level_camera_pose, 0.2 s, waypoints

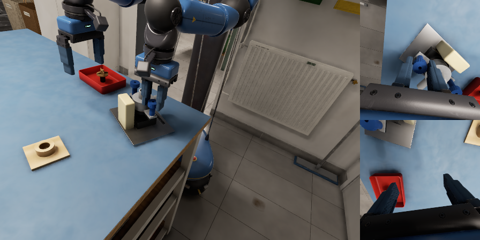R -225 271 550, 0 100 0, -46 0 -89, 94. L -19 308 460, 0 100 0, -91 0 42, 32. Base. Camera 418, 11 61 79, 98 -17 0
R444568387500600500454500411094 L495577365500600500409500542032 B500500500

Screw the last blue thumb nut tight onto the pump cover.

L495577365500600500401500517042
